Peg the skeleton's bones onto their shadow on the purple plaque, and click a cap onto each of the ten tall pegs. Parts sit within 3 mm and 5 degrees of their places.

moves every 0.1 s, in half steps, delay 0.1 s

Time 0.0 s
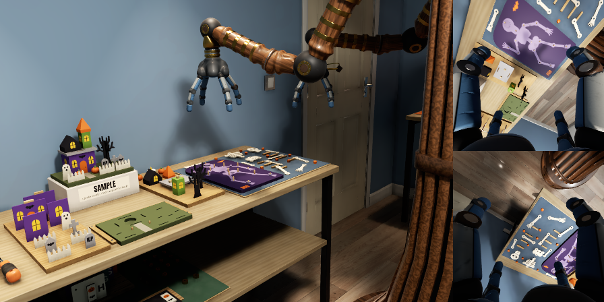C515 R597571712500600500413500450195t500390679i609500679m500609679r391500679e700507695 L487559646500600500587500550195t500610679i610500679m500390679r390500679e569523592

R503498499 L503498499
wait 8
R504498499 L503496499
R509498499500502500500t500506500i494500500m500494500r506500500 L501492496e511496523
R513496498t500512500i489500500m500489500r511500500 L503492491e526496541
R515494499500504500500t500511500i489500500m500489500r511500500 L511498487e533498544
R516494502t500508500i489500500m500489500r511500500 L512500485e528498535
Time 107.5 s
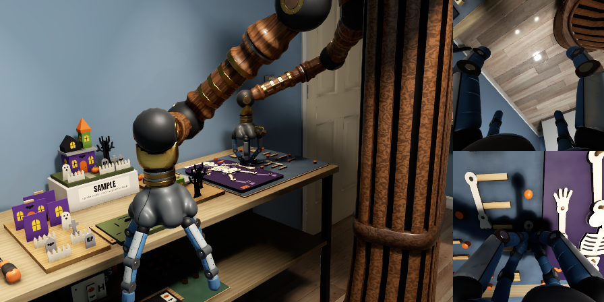C515 R519631699500600500400500510007t500487678i514502678m502514678r487497678e616520700 L466609432500600500554500584195t500610679i610500679m500390679r390500679e469553534

R484450484500510500500e487480508
R460454464500522500500e465494503
R435464450500536500500e444508497
R421480436500544500500e425522490
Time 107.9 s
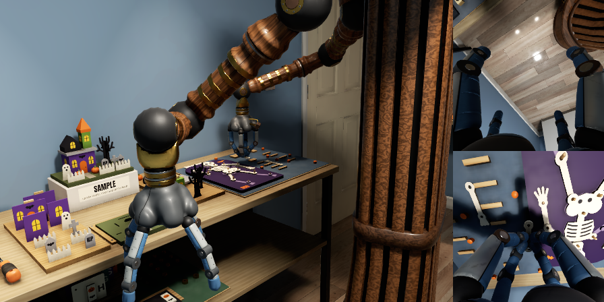C515 R511622692500600500403500526007t500487678i514502678m502514678r487497678e610519700 L466609432500600500554500584195t500610679i610500679m500390679r390500679e469553534

R418492433500546500500e417532483
R416498432500546500500e414534478
R417500435499546502500e414534474
R426504438499544502500e421530472
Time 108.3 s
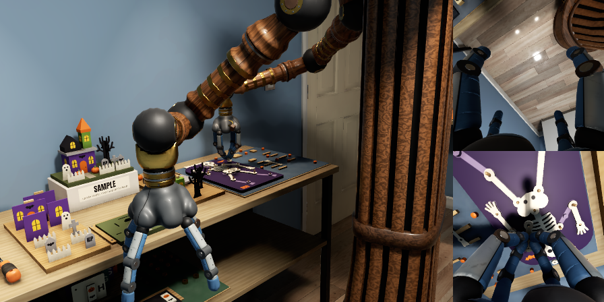C515 R490621676500600500421500562007t500487678i514502678m502514678r487497678e592525696 L466609432500600500554500584195t500610679i610500679m500390679r390500679e469553534

R436506446501538503500e429526473
R448506456501530503500
R459506466499524502500
R473506475500516500500
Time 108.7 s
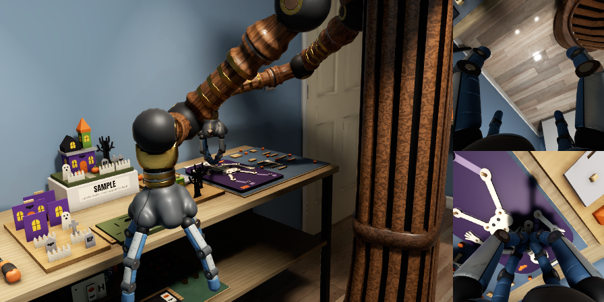C515 R479623668500600500435500576007t500487678i514502678m502514678r487497678e579530691 L466609432500600500554500584195t500610679i610500679m500390679r390500679e469553533

R483506483502510501500
R491506490501506503500
R497506497499504502500
R501502498
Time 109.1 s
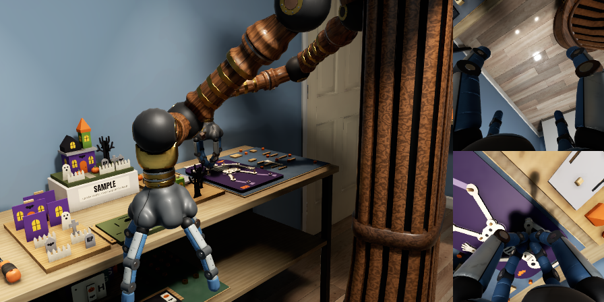C515 R476625666500600500440500580007t500487678i514502678m502514678r487497678e576532689 L466609432500600500554500584195t500610679i610500679m500390679r390500679e469553533

hold
hold
hold
hold
hold
hold
R502498501
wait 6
R504504501500496500500
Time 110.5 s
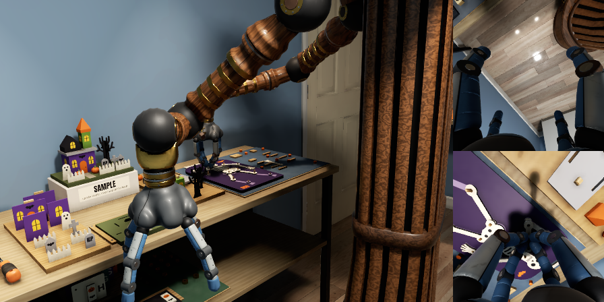C515 R476625666500600500440500580007t500487678i514502678m502514678r487497678e576532689 L466609432500600500554500584195t500610679i610500679m500390679r390500679e469553533

R503512503498492499500
R502516501
R502518501
R502514501e495502496
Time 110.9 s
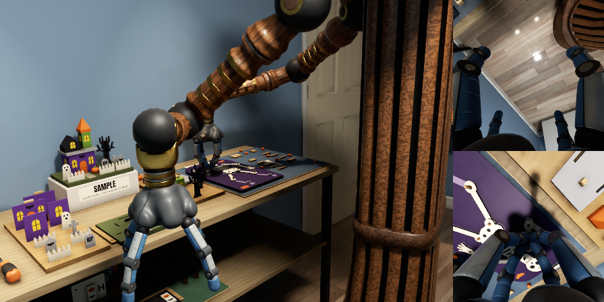C515 R476628666500600499437501578007t500487678i514502678m502514678r487497678e576533688 L466609432500600500554500584195t500610679i610500679m500390679r390500679e469553533

R503508499e494498498
R503504499
hold
hold
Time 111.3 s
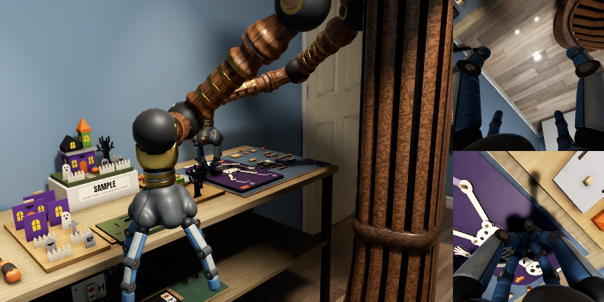C515 R477630666500600499437501578007t500487678i514502678m502514678r487497678e576533688 L466609432500600500554500584195t500610679i610500679m500390679r390500679e469553533

Rt500506497
Rt500502498i494498496m497494496r505503496
Rt500496500i502498499m498502499r497503499
Rt500492501i507498501m498507501r492503501
Rt500492502i508498502m498508502r491503502
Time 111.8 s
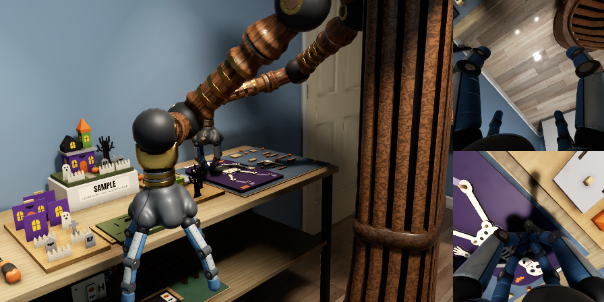C515 R477630666500600499437501578010t500485677i515502677m502515678r485498677e576533688 L466609432500600500554500584195t500610679i610500679m500390679r390500679e469553533

Rt500495501m499507501
Rm499503500
Ri501500500m500501500r499500500
R502496501
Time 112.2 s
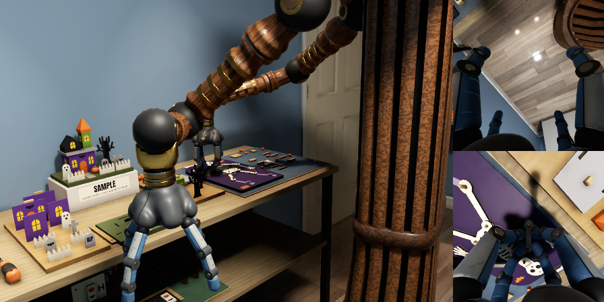C515 R477630666500600499437501578024t500478679i522500679m500522679r477500679e576533688 L466609432500600500554500584195t500610679i610500679m500390679r390500679e469553533

R502484501r501500500
R499470502499502502500
R491462520500512500500
R479462541500526500500
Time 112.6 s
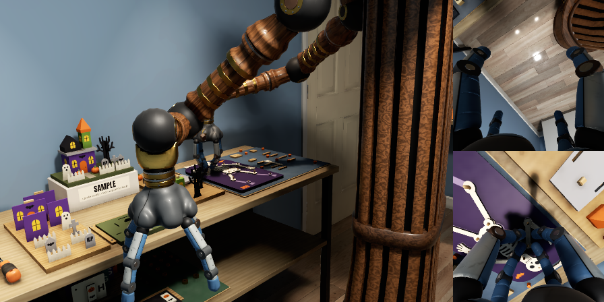C515 R476624668500600499440500580024t500478679i522500679m500522679r478500679e576532689 L466609432500600500554500584195t500610679i610500679m500390679r390500679e469553533

R465474562500538500500e472486496
R459490575500546500500e461488490
R457498580502550501500e454492486
R457500578502550501500
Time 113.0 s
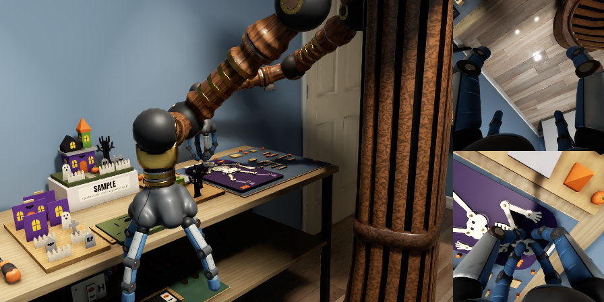C515 R467621684500600499469501595024t500478679i522500679m500522679r478500679e569529688 L466609432500600500554500584195t500610679i610500679m500390679r390500679e469553533

R463504570502544501500
R469508559502536501500
R475510546502528501500
R483510536504522501500
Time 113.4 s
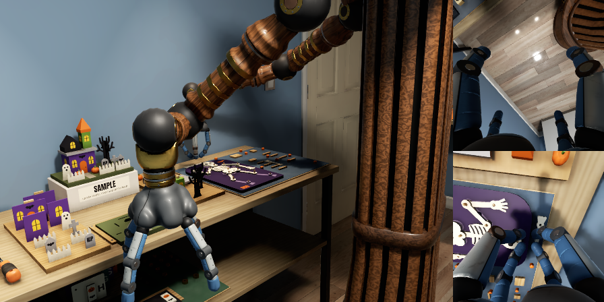C515 R459623697501600499498501600024t500478679i522500679m500522679r478500679e560529684 L466609432500600500554500584195t500610679i610500679m500390679r390500679e469553533

R489512526504516501500
R494512517502510501500
R497508508502506501500
R499504502
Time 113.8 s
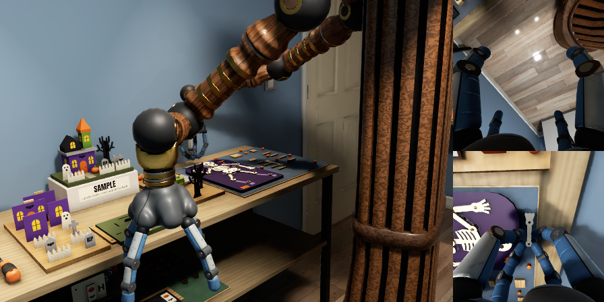C515 R457626702500600500507500600024t500478679i522500679m500522679r478500679e556529681 L466609432500600500554500584195t500610679i610500679m500390679r390500679e469553533

R500502500
hold
R503498499
hold
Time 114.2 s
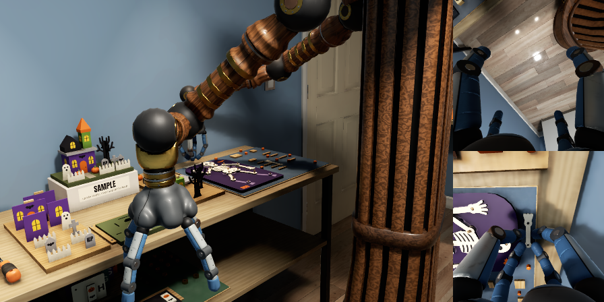C515 R457626702500600500507500600024t500478679i522500679m500522679r478500679e556529681 L466609432500600500554500584195t500610679i610500679m500390679r390500679e469553533

hold
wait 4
R503512499
R503526499e482506485
R503532499500502500500e480506484
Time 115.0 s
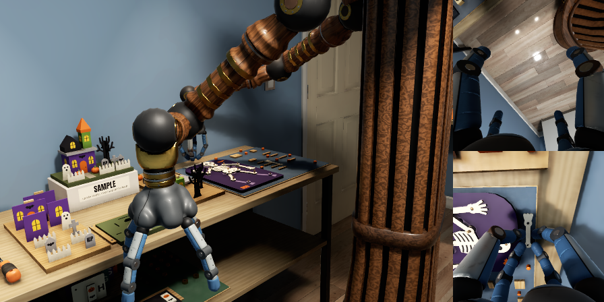C515 R457628702500600500507500600024t500478679i522500679m500522679r478500679e555530680 L466609432500600500554500584195t500610679i610500679m500390679r390500679e469553533

R502526501
R503518499
R503510499
hold
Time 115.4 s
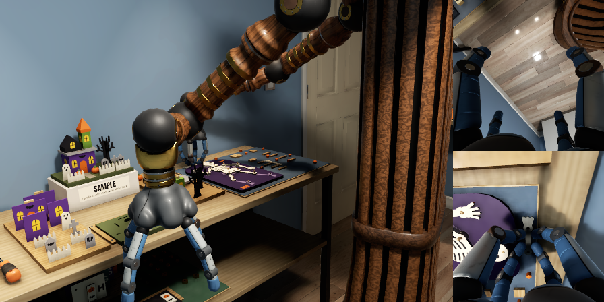C515 R457634702500600500508500600024t500478679i522500679m500522679r479501679e554531678 L466609432500600500554500584195t500610679i610500679m500390679r390500679e469553533

Rr499499500
Rt500502500i497500500m500497500r502499500
Rt500505500i495500500m500495500r504499501
Ri494500500m500495500
Rt500505500i494500499m500494499r505500500
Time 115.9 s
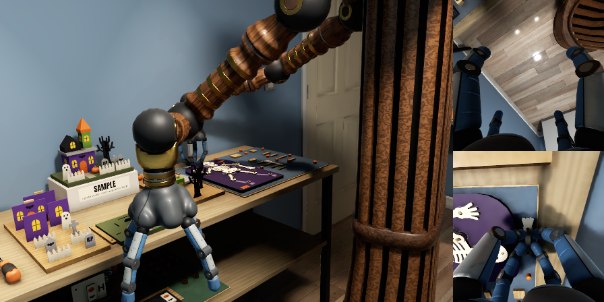C515 R457634702500600500508500600017t500482679i519500680m500519679r482500679e554531678 L466609432500600500554500584195t500610679i610500679m500390679r390500679e469553533

Rt500505500i493500499m500494499r506500499
Rt500501500i498500499m500498499r502500499
Rt500503498i493499497m499493497r507500497
Rt500506496i489499494m499490494r511500494
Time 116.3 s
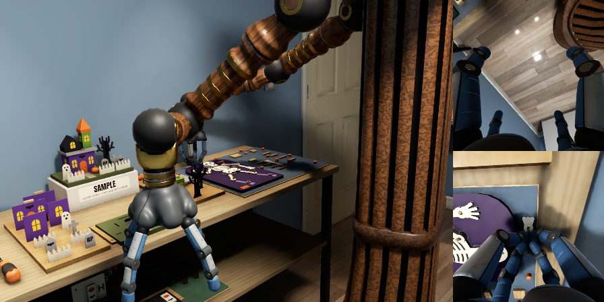C515 R457634702500600500508500600009t500486678i514502679m502515678r486498679e554531678 L466609432500600500554500584195t500610679i610500679m500390679r390500679e469553533

Ri488499494m499489494r512501494
Rt500506497i488499494m499488494
Ri488498493r512502493
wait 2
R503488497
R503474497
R509460493499494502500
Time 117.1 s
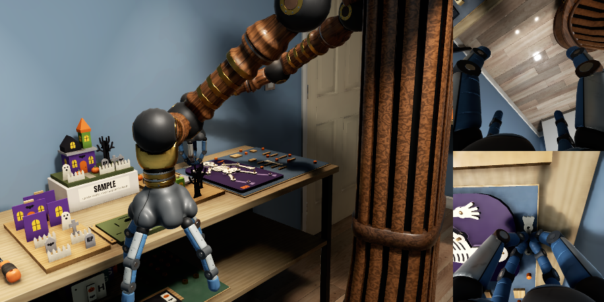C515 R457632702500600500508500600007t500487678i513502678m502514678r487497678e555531679 L466609432500600500554500584195t500610679i610500679m500390679r390500679e469553533

R517454483500486500500
R532456463498472499500
R543464443498458499500e545492529
R554476432498448499500e550496526
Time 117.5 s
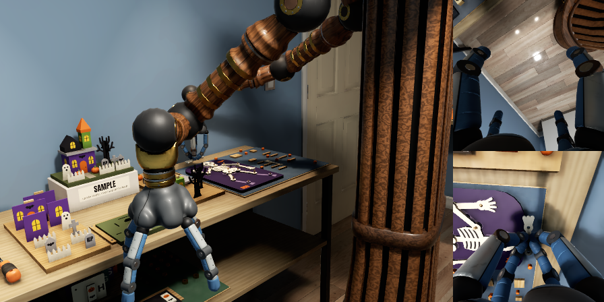C515 R461624696500600500492500600007t500487678i513502678m502514678r487497678e565529686 L466609432500600500554500584195t500610679i610500679m500390679r390500679e469553533

R558486425499444497500e548500521
R561496424499442497500e543502517
R561500424499442497500e540500514
R561500424499442497500e534498512
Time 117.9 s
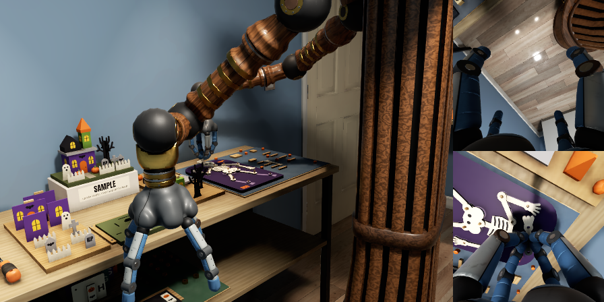C515 R474621680500600501452499587007t500487678i513502678m502513678r487497678e577529691 L466609432500600500554500584195t500610679i610500679m500390679r390500679e469553533

R559500423499440497500e530496511
R559500423499440497500e526494511
R561500424499442497500e520492509
R561502424499442497500e516488510
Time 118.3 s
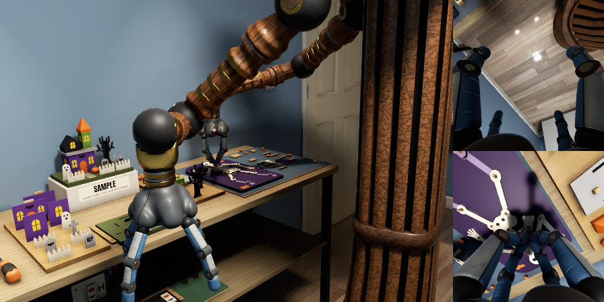C515 R486621663500600502419499558007t500487678i513502678m502513678r487497678e585528694 L466609432500600500554500584195t500610679i610500679m500390679r390500679e469553533

R559502423499442497500
R559504423499442497500
R558504427498444499500
R553504434498450499500e498486506
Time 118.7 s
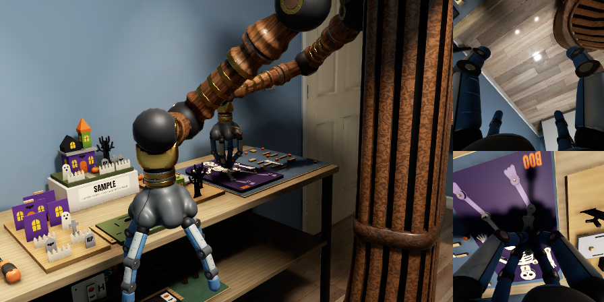C515 R499622647500600502402499518007t500487678i513502678m502513678r487497678e588526695 L466609432500600500554500584195t500610679i610500679m500390679r390500679e469553533

R545504444501458498500
R536506453501466498500
R528506463498472499500
R520504473498480499500
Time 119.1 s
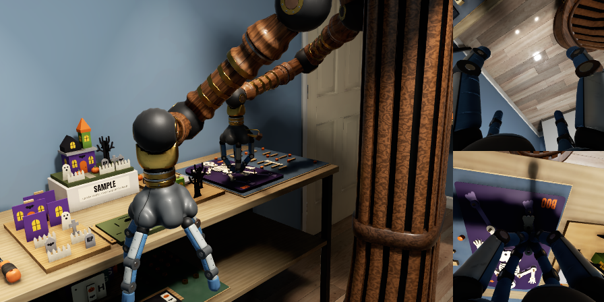C515 R508623635499600502401499485007t500487678i513502678m502513678r487497678e587523696 L466609432500600500554500584195t500610679i610500679m500390679r390500679e469553534

R517504483501486498500
R510504489500492500500
R506504494498496499500
hold
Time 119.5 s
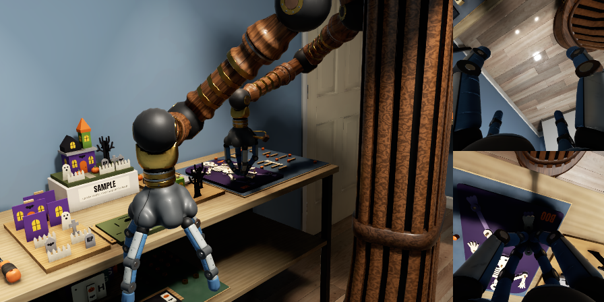C515 R510624632499600502402500478007t500487678i513502678m502513678r487497678e586524696 L466609432500600500554500584195t500610679i610500679m500390679r390500679e469553534

hold
hold
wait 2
R500506500
R499514502498498499500
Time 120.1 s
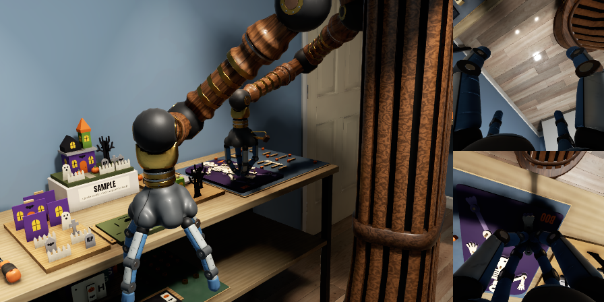C515 R510625632500600501403500478007t500487678i513502678m502513678r487497678e586524696 L466609432500600500554500584195t500610679i610500679m500390679r390500679e469553533

R500518500
R500518500
R503514499
R502508501
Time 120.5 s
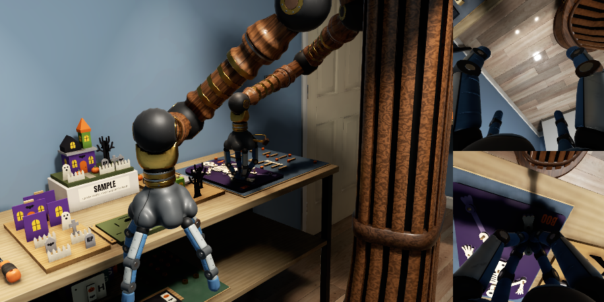C515 R510629632501600500403501477007t500487678i513502678m502513678r487497678e586526695 L466609432500600500554500584195t500610679i610500679m500390679r390500679e469553533

R502504501
hold
hold
R500500500500500500500t500505497i490498495m498491495r509503495
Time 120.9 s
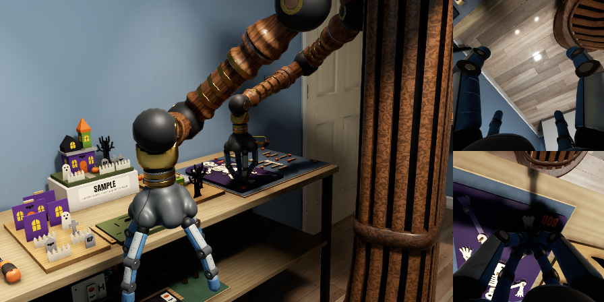C515 R510630632500600500403500477007t500487678i513502678m502513678r487497678e586526695 L466609432500600500554500584195t500610679i610500679m500390679r390500679e469553534

Rt500500498i498498497m498498497r502503497
Rt500494501i506498500m498506500r494503500
Rt500492502i508498501m498508501r491503501
R503498499t500492502i509498502m498509502r491503502
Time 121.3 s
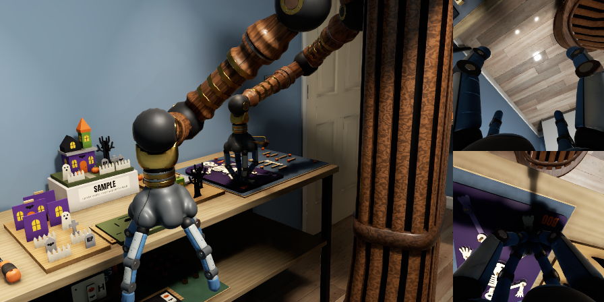C515 R510630632501600500403501477013t500483678i516501677m501516678r484499677e586526695 L466609432500600500554500584195t500610679i610500679m500390679r390500679e469553534

Rt500496500i505499501m499505501r495501501
Rt500499500
hold
R502490501t500498500i502500500m500502500r497500500
